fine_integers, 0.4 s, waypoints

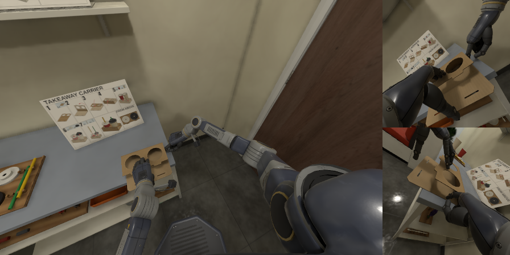R 526 -24 -2, 1 15 -99, 5 99 15, 0, tips 33 78 95, 29 113 120, 6 40 64, -10 37 59, -22 37 55. L 402 118 44, 37 7 -93, -91 -16 -37, 96, tips 15 12 123, 21 -105 124, 3 -106 125, -13 -107 122, -29 -105 102. Base. Camera 106 -21 658, 64 -16 -75, -24 -97 0
52616,-2438,-225,861,31238,2288,0,3317,7768,9462,2898,11258,11975,558,4012,6359,-950,3745,5914,-2179,3729,5476,40184,11825,4351,-21594,18218,-3518,9600,1499,1241,12294,2085,-10550,12428,337,-10631,12549,-1262,-10707,12160,-2853,-10482,10198,0,0,0

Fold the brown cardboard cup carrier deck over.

52496,-2279,-1159,829,31366,1872,0,3307,7765,9534,2837,10921,12141,561,4014,6350,-951,3724,5823,-2150,3738,5509,40325,11891,4281,-21655,18249,-3482,9600,1506,1241,12310,2079,-10548,12444,355,-10536,12581,-1249,-10748,12123,-2828,-10407,10235,-12,12,6
